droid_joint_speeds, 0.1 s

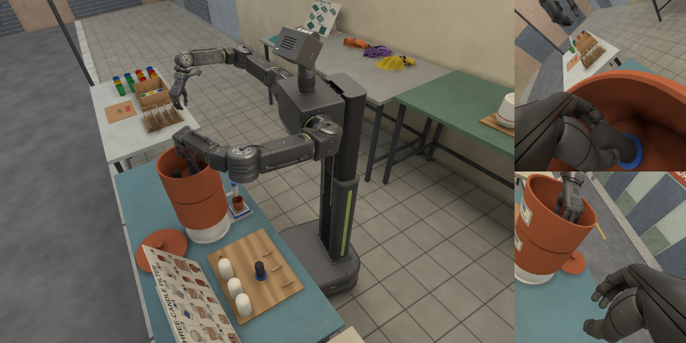R joints 123 72 -110 90 117 -69 -29, 521 -360 1185, 0 0 -100, 71 71 0, 22, tips 13 22 105, 20 57 105, 5 56 105, -8 34 56, -18 33 50. L joints 100 18 -100 83 109 -48 -15, 540 -67 1086, 0 0 -100, -26 97 0, 29, tips 15 -19 104, 20 -60 106, 5 -60 105, -9 -36 47, -18 -35 43. Torso joints 782. Base. Camera 456 964 1858, -13 -74 -66, -96 27 -11

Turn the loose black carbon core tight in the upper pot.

[0.00, 0.00, 0.00, 0.01, 0.00, 0.00, 0.00, 0.72, 0.000, 0.000, 0.000, 0.000, 0.000, 0.000, 0.000, 0.000, 0.000, 0.000, 0.000, 0.000, 0.000, 0.000, 0.000, -0.01, -0.01, 0.03, -0.04, 0.05, -0.06, -0.06, 0.83, -0.010, -0.003, -0.001, 0.000, 0.000, 0.000, 0.000, 0.000, 0.000, 0.000, 0.000, 0.000, 0.000, 0.000, 0.000, 0.000, 0.000, 0.000, 0.00]
